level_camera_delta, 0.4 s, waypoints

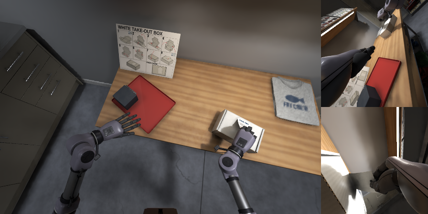R 462 663 121, 76 51 39, 11 -71 70, 0, tips 16 43 123, 21 55 125, 5 51 124, -12 43 56, -28 40 51. L -198 664 139, 14 89 43, -91 29 -30, 29, tips 56 -104 74, 30 -143 97, 5 -153 102, -20 -144 97, -44 -122 85. Base. Head 0 69. Camera 808, 0 93 36, 100 0 0

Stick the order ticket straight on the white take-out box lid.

R491531485500500500500t501515494i499491496m500491495r500500500l500499501 L500500500500500500499t500500500i500500500m500501500r500500501l500500500 B500500500 E501500
